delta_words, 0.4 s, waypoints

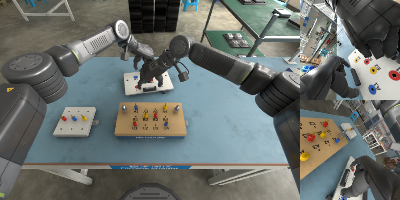R -1 431 414, -4 98 20, -98 0 -17, 50, tips 14 2 125, 15 91 126, 7 43 74, -10 41 66, -22 39 59. L -24 430 546, -3 98 20, -99 0 -17, 50, tips 15 -2 124, 15 -91 125, 6 -43 74, -10 -40 66, -21 -39 59. Base. Head 0 44. Camera 1279, 0 79 62, 100 0 0

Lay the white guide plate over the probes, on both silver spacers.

R down 12 tipaway 0 open 1t500500500i501499500m500500500r500500499l501500498 L down 14 open 1t500500500i500500500m500500500r500500500l500500500 B500500500
